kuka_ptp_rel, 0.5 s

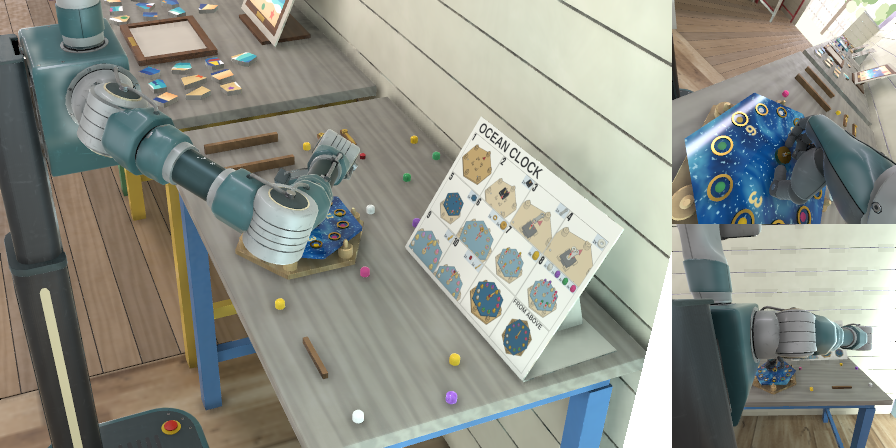R joints 66 57 -84 112 101 -57 -55, 410 -92 45, 2 -1 -100, -18 98 -1, 17, tips 17 24 107, 17 69 107, 7 43 73, -10 39 64, -21 39 58. Torso joints 733. Base. Camera -107 -1538 1049, 32 77 -55, 93 -38 0

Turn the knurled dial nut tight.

PTP_REL {A1 5.57, A2 -15.96, A3 -4.04, A4 -13.78, A5 7.05, A6 -30.47, A7 -43.69}
SET_middle({middle_x 0.0, middle_y -0.7, middle_z 1.5})
SET_ring({ring_x 0.1, ring_y 0.9, ring_z 2.0})
SET_little({little_x -0.4, little_y -0.3, little_z 2.0})
